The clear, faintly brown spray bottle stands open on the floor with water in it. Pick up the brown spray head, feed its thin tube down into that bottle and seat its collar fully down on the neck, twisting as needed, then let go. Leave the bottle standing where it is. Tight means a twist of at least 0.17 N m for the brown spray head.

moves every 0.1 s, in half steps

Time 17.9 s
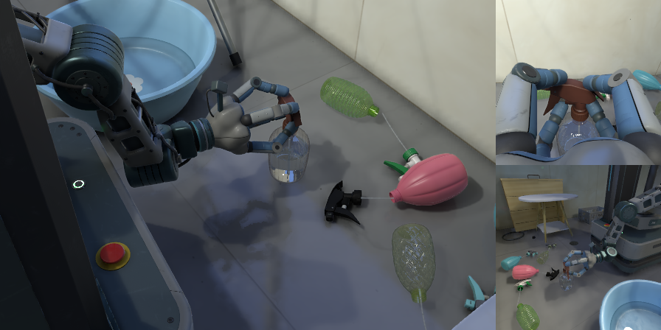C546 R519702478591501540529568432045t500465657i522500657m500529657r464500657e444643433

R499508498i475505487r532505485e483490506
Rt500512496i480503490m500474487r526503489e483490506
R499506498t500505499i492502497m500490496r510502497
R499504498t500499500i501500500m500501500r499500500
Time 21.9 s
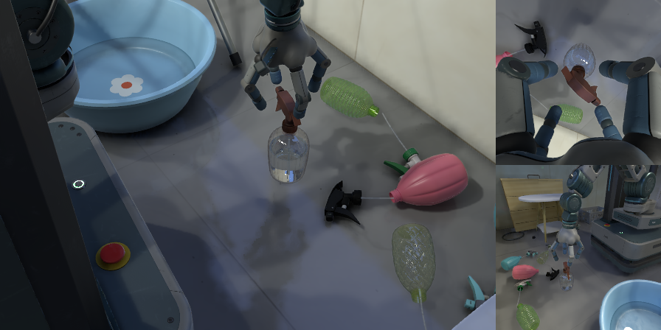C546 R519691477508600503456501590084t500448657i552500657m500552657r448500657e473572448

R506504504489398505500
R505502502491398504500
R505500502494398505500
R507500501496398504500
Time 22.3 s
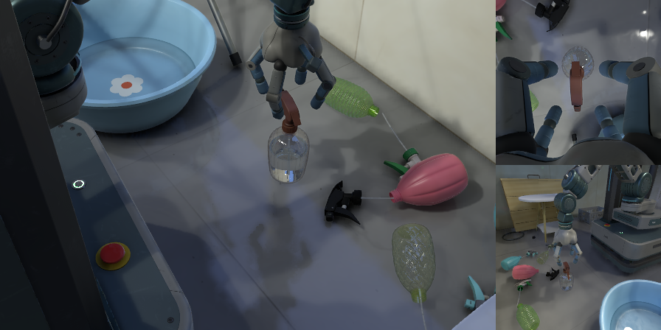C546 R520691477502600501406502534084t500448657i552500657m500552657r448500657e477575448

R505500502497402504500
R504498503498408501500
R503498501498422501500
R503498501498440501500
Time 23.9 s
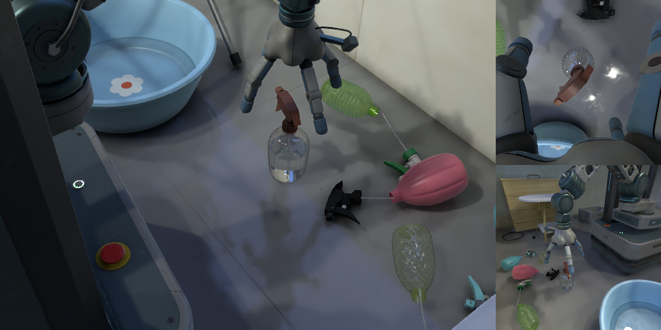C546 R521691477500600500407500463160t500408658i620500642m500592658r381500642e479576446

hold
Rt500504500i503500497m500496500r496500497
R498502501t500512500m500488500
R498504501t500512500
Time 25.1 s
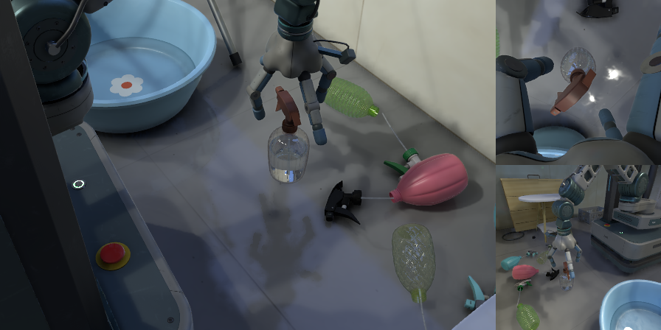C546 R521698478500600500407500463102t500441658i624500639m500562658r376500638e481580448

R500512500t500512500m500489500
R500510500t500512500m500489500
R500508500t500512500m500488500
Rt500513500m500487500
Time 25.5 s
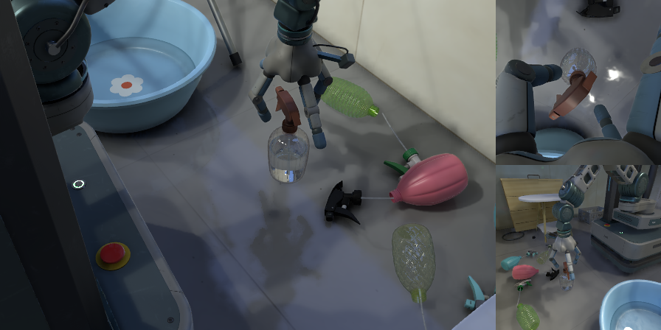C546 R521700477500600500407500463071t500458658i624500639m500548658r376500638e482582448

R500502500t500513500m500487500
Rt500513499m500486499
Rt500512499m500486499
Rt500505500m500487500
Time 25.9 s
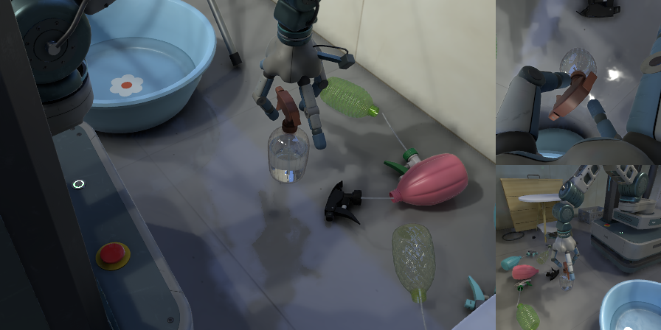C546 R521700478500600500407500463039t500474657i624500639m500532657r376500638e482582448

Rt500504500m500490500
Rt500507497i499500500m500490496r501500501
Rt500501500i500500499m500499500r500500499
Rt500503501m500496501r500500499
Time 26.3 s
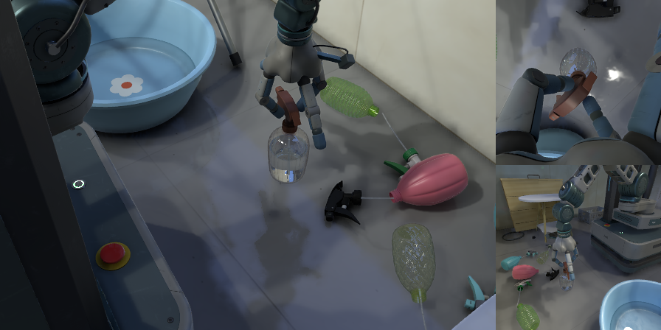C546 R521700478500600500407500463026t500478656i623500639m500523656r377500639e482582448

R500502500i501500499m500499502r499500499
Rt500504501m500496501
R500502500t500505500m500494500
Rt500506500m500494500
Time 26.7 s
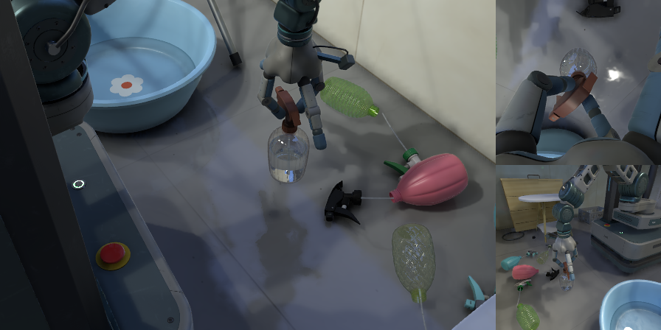C546 R521701478500600500407500463019t500481658i624500638m500519658r375500638e482582449

R500502500t500500499m500494500
Rt500507496i500500501m500489494r502500502
R499504498t500518489i498500502m500474483r506500505
R500504500t500528483i494500505m500462471r507500506
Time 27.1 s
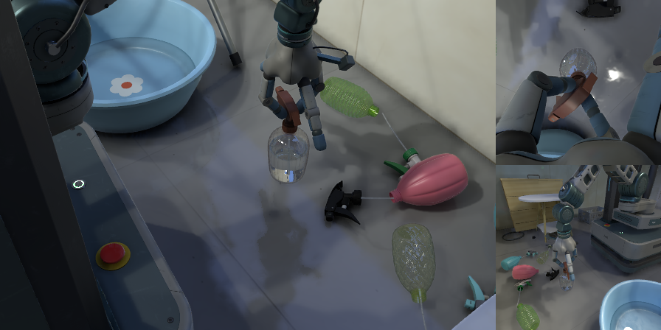C546 R521701477500600500407500462015t500482657i623500639m500516657r379500641e482582449

R500504500t500529481i493500506m500461469r507500506
R497506499t500528482i493500505r507500505
R497510499i493500505r507500505
R496516497500514500500t500527483i493500505m500462470r507500505
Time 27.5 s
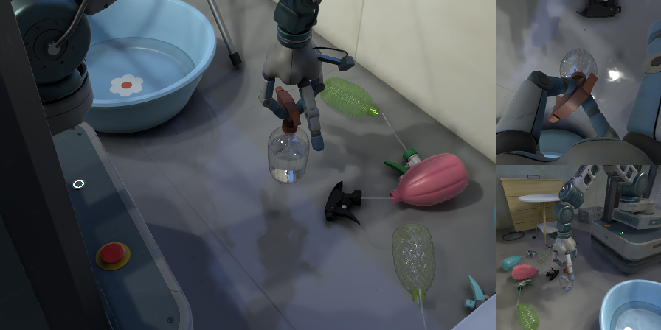C546 R521702478501600500407501464014t500483656i615500645m500516657r387500647e482583449

R496522497499536503500i493500505r507500505
R494522496499560503500i493500505m500461470r507500505
R494522496498580501500i493500504r507500504
R494522496498594501500i493500504r506500503
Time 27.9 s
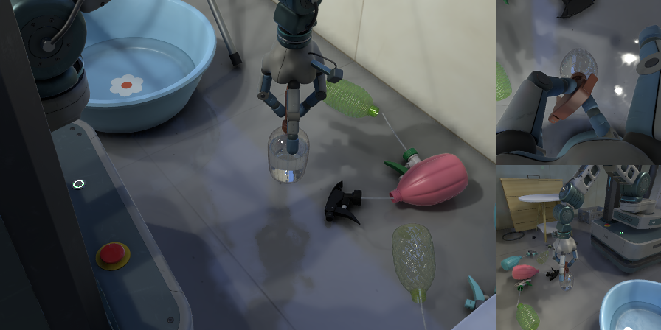C546 R521702478501600501400501502013t500484656i608500650m500516656r394500652e482583450

R494522496499602503500i492500504
R494522496499606503500r505500502
R494522496499606503500i495500503r505500502
R494522496499606503500
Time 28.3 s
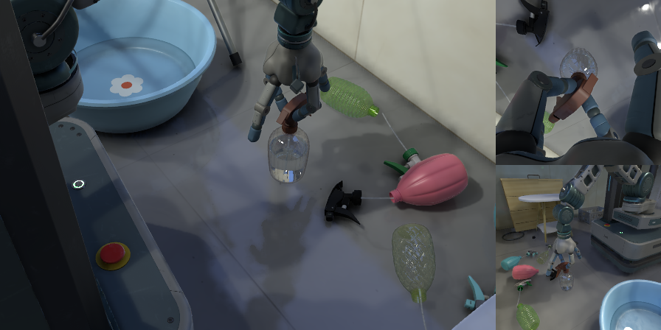C546 R521702478501600501437500577013t500484656i600500655m500516656r401500655e480583451

R494522496499606503500
R494522496498606501500
R494522496498608501500
R494522496499608503500
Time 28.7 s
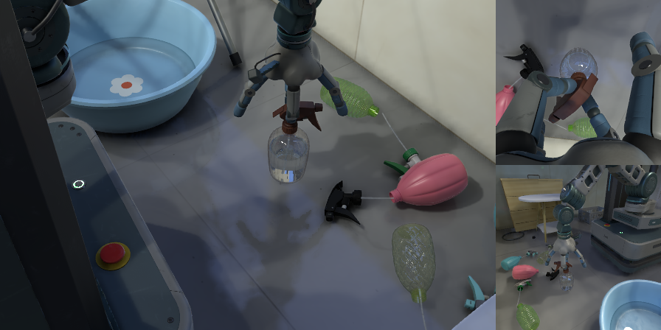C546 R521702478501600500500500600013t500484656i599500655m500516656r402500655e479584452

R494522496499606503500
R494522496499606503500
R494522496499606503500
R494524496501606502500
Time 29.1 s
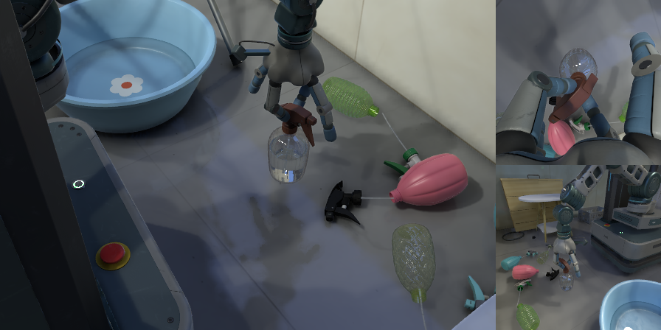C546 R521702478501600500577499563013t500484656i599500655m500516656r402500655e477585453

R494524496501606502500
R494522496499606503500
R494522496499608503500
R494524496499608503500
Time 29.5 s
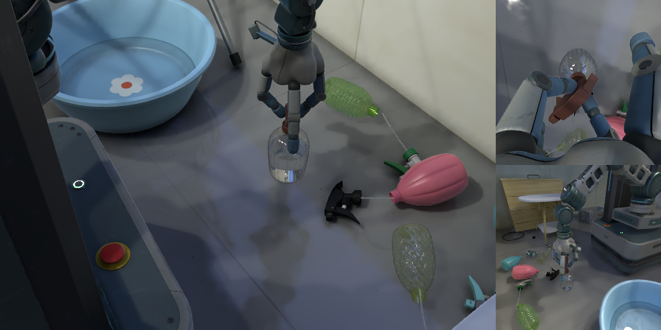C546 R521702478501600501599499490013t500484656i599500655m500516656r402500655e475587453

R494524496499606503500
R494524496499606503500
R494524496499606503500
R494524496499606503500
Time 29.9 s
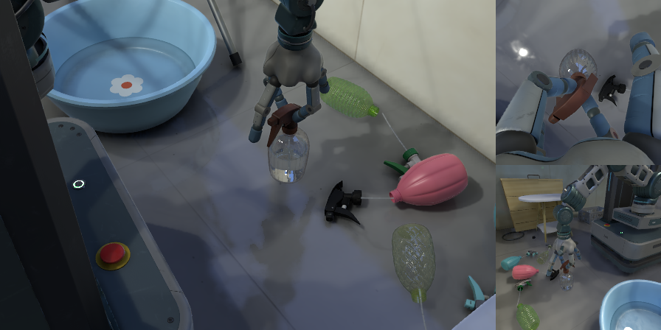C546 R521702478500600501571500429013t500484656i599500655m500516656r402500655e474588454

R494524496498606501500
R494524496498608501500
R494524496501608502500
R494524496501602502500
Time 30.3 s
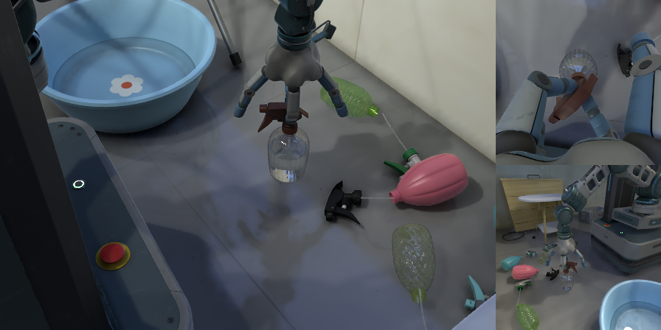C546 R521703478501600501490501401013t500484656i599500655m500516656r402500655e472589454

R494524496499592503500
R494524496499576503500
R494524496499560503500
R494524496499540503500
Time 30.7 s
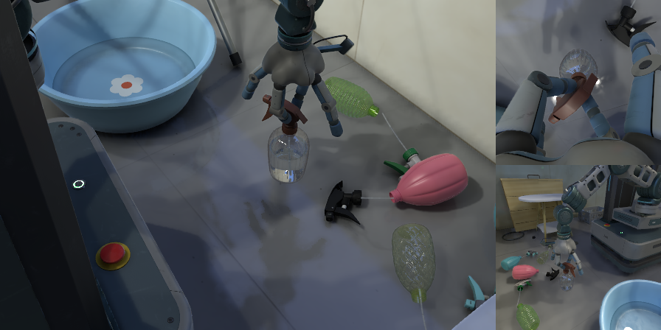C546 R521703478500600500442501418013t500484656i599500655m500516656r402500655e472590454

R494522496498518501500
hold
hold
hold
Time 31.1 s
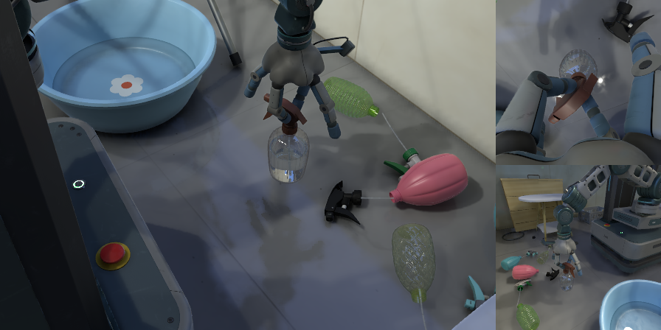C546 R521703478501600500439501421013t500484656i599500655m500516656r402500655e471591454

hold
hold
hold
hold
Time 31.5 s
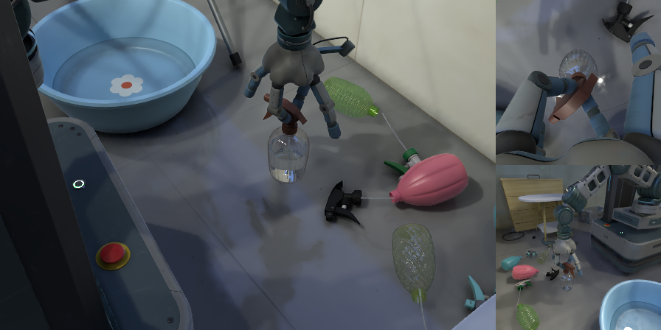C546 R521703478501600500439501421013t500484656i599500655m500516656r402500655e471591454

hold
R497512499t500514493i499500500m500478488
R500502500t500501500i499500500m500501500
R500500500t500498500i501500500m500502500
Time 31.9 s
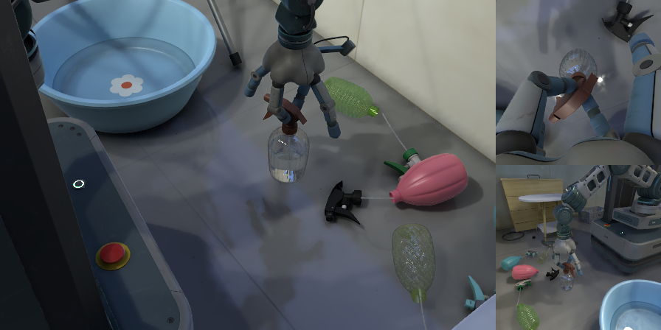C546 R521702478500600500439500421017t500483656i598500656m500518657r402500655e471590454

R500498500t500496500i501500500m500504500
R500494500t500489500i508500496m500510500r493500496
R500486500t500487500i515500491m500512500r486500492
R500472500t500491501i519500487m500509500r480500488
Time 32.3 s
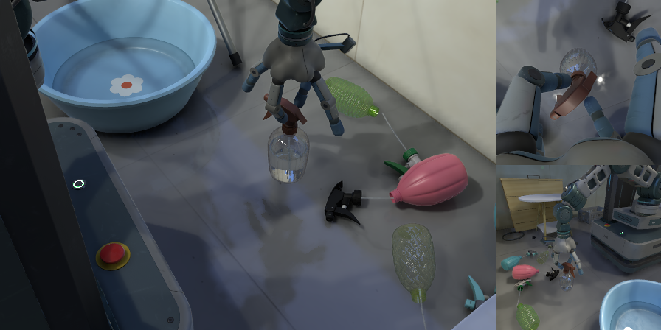C546 R521700478500600500439500421038t500471656i608500650m500528657r394500651e471589454

R500462500500496500500t500497501i516500489r483500489
R500464500500478500500i511500491
R500476500500454500500i507500494r492500494
R500488500498428501500i504500496
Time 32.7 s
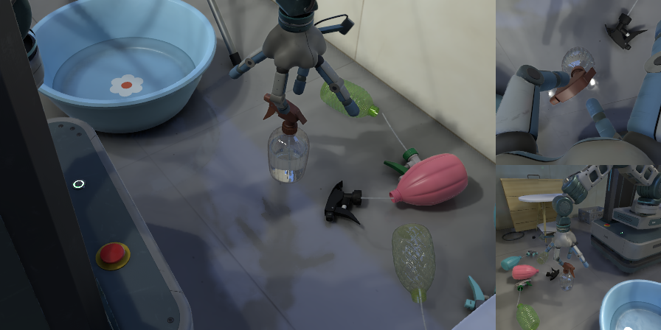C546 R521693478500600500460500408042t500470657i622500640m500531657r379500640e469585453

R500496500497412499500i503500498r496500497
R500500500497402499500
R498500501496394500500
R500500500496392500500
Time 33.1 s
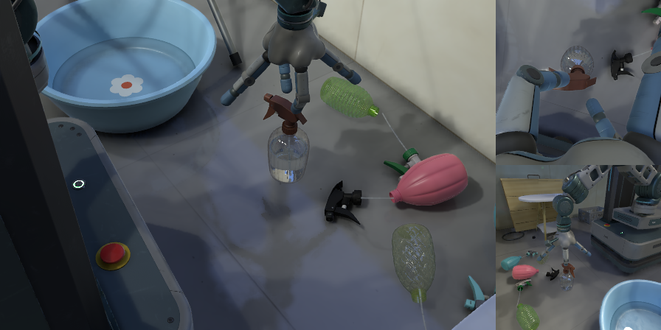C546 R521693478501600498523498403042t500470657i624500638m500531657r376500638e469583454

R499500503496392500500
R500500500495392503500
R498500501495390503500
R500500500495392503500
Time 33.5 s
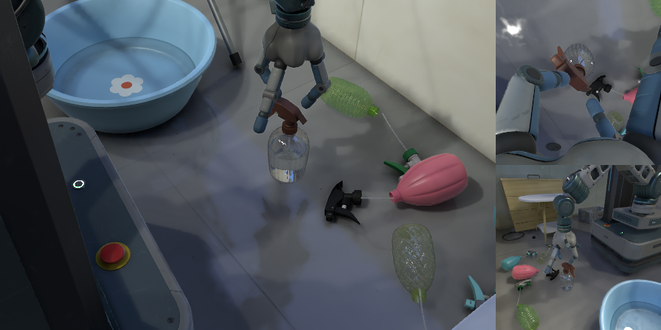C546 R521693478503600496591496460042t500470657i624500638m500531657r376500638e470582455

R501500502495392503500
R500502500493392504500
R500502500493392504500e511494499
R500500500493398504500
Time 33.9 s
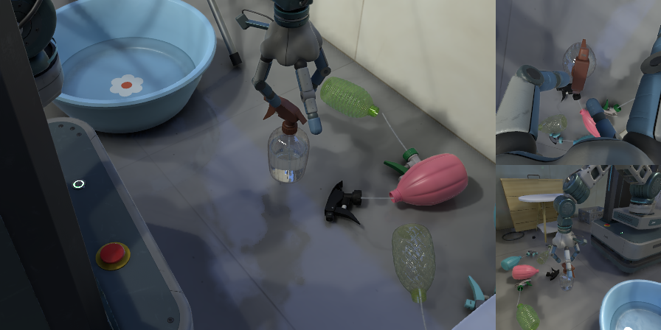C546 R521693478504600494596498529042t500470657i624500638m500531657r376500638e471580455

R499498498493410504500
R499500503495426503500
R500500500496444504500
R498500501497468504500
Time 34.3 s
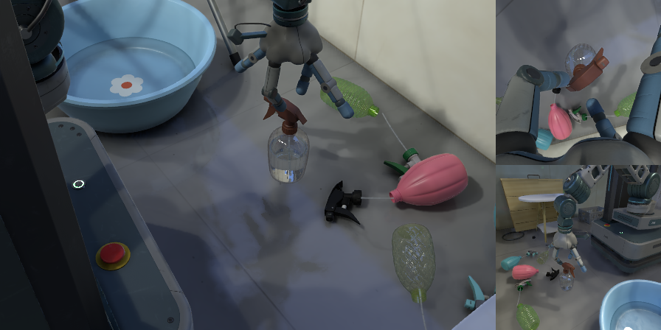C546 R521693478505600493562503578042t500470657i624500638m500531657r376500638e472580455

hold
hold
R501514502500500500500t500505500m500496500
R501530502500498500500
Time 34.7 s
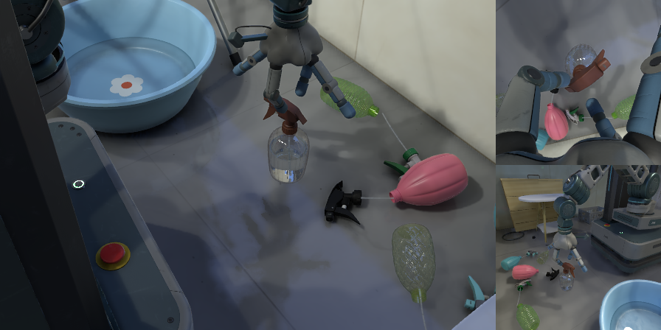C546 R521694478505600493561503579040t500471657i624500638m500530657r376500638e473580455

R500536500t500505500
R500530500500498500500t500505500m500496500
R500520500t500505500m500496500
R500512500t500505500
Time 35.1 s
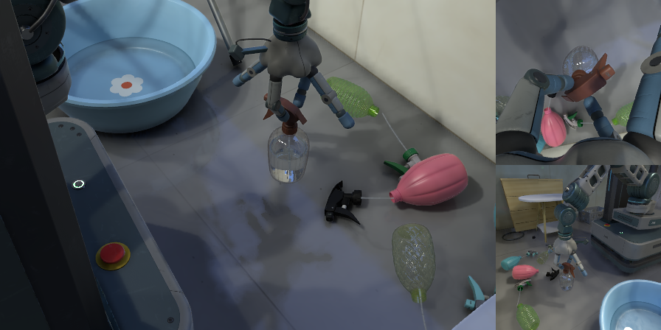C546 R521701478505600493560503580027t500478657i624500638m500524657r376500638e475585456

R500506500t500505500m500496500
R500504500t500505500m500496501
Rt500499500
R500502500t500498500m500496500
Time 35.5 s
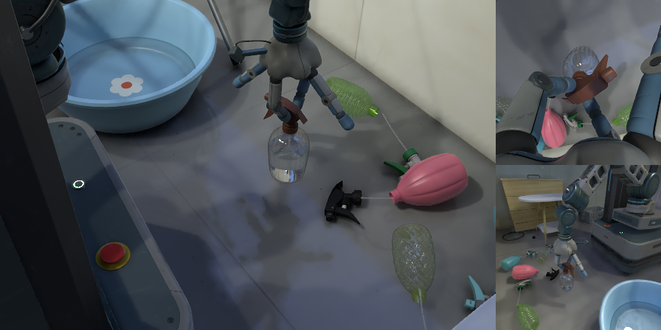C546 R521702478505600493560503580020t500481658i624500638m500521658r376500638e475585456

R500504500m500494500
Rm500494500
R500504500m500497500
R499506498t500511495i499500501m500485492r501500501
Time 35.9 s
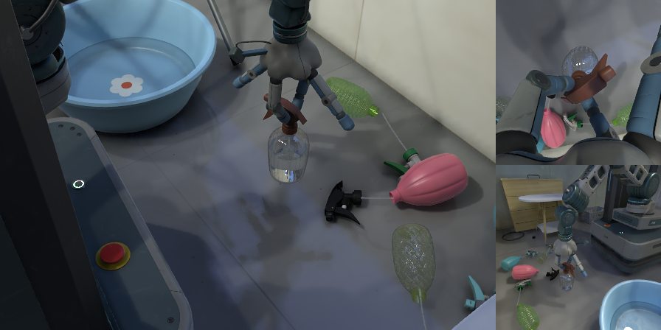C546 R521702478505600493560503580018t500480658i624500638m500517658r376500638e475585456

R497512499t500522488i496500504m500471480r504500504
R496516497500504500500t500529482i493500506m500461469r507500506
R496522497501524497500t500527483i493500506r507500506
R494526496503548496500i493500506r507500506
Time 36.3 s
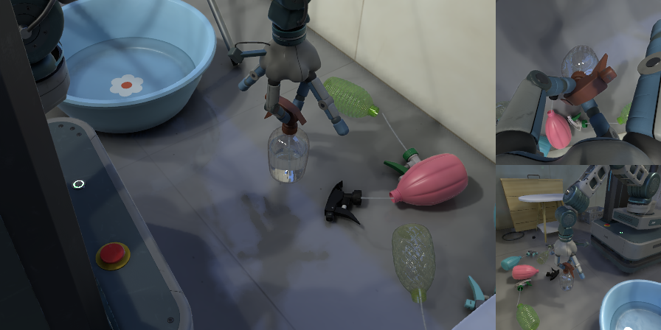C546 R521703478506600493569501572013t500482656i617500644m500515656r383500644e475586457

R494526496503570496500i493500505r507500505
R494526496504588496500i493500505r507500505
R495526498504600496500
R495526498506606495500i493500504r507500504
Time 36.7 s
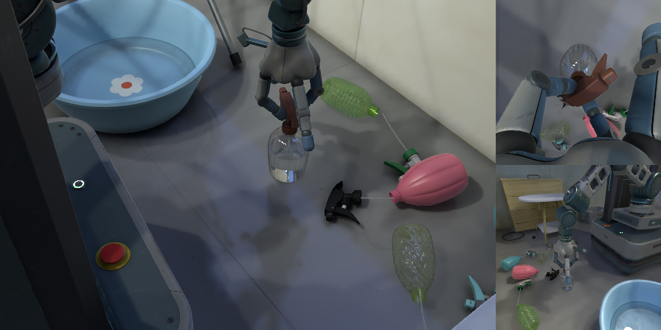C546 R521703478506600493599495514013t500484655i610500649m500516656r390500649e474587457

R495526498505608493500
R495526498505610493500t500524485i494500503r505500503
R495526498505610493500i494500503r506500503
R495526498506608495500i493500503r506500503
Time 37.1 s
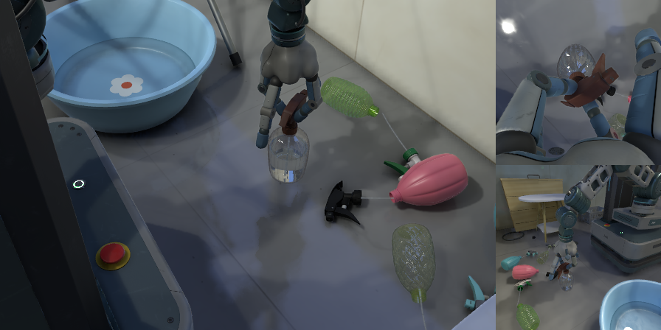C546 R521704478506600493578491438013t500485654i603500653m500517657r397500653e472589458

R495524498506608495500
R494526496506610495500i496500502r505500502
R494526496505610493500
R494528496505608493500
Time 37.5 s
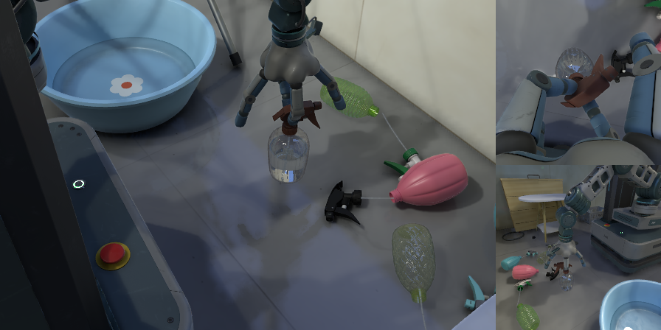C546 R521704478506600493519492402013t500485654i598500655m500517657r402500655e470590458

R492530497506606495500
R492530497506604495500
R492532497504594496500
R492532497504582496500
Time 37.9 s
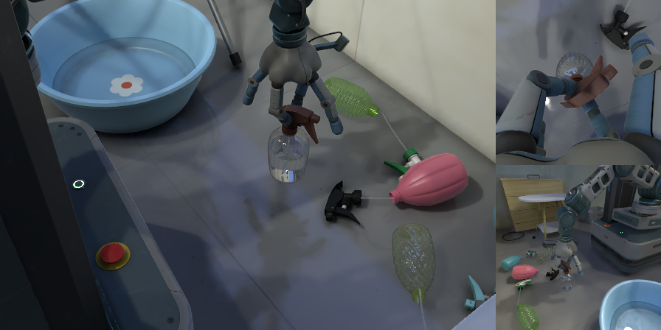C546 R521704478505600493441498420013t500484654i598500656m500517656r403500656e469592458

R492532497503570496500
R492532497503558496500
R492530497501540497500
R494532501499526498500e483536506
